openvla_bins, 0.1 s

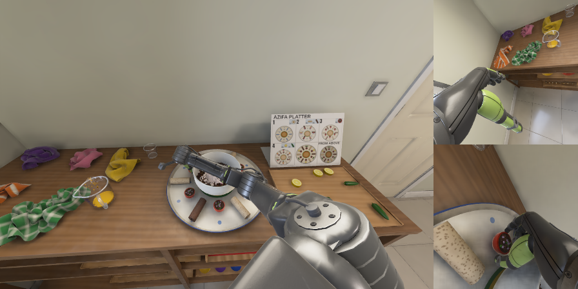R -135 128 789, 26 71 65, -31 -58 76, 36, tips 14 11 124, 15 82 126, 7 44 69, -10 41 62, -22 40 56. L -510 214 -41, 0 80 61, 64 46 -61, 96, tips 15 12 123, 21 -106 124, 4 -106 125, -13 -107 122, -28 -104 102. Base. Head -40 37. Camera 614, 0 -80 -60

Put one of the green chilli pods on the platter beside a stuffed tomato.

128 128 128 128 128 128 107 128 128 128 128 128 128 128 128 129 128 128 128 128 128 129 128 128 128 128 128 128 255 128 128 128 128 128 128 128 128 128 128 128 128 128 128 128 128 128 128 128 128
